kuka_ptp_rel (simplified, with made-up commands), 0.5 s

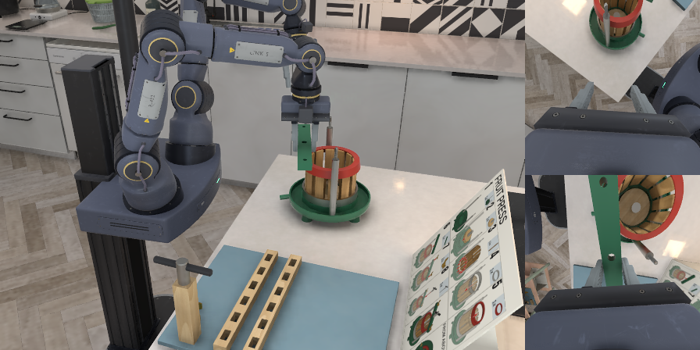R joints -24 24 -4 83 -18 80 -76, 471 -134 231, 0 -1 -100, 98 17 0, 32. L joints -2 -2 1 101 1 69 -61, 404 205 269, 19 -36 -91, -88 -47 0, 68. Torso joints 578. Base. Camera 643 -1261 789, -21 85 -49, 97 23 -1

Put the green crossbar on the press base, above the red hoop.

R: PTP_REL {A1 -4.14, A2 13.14, A3 2.10, A4 -22.63, A5 0.72, A6 10.91, A7 2.17}
R: GRIP(0.0)
L: PTP_REL {A1 -0.03, A2 -0.09, A3 0.03, A4 0.06, A5 -0.02, A6 0.01, A7 0.06}
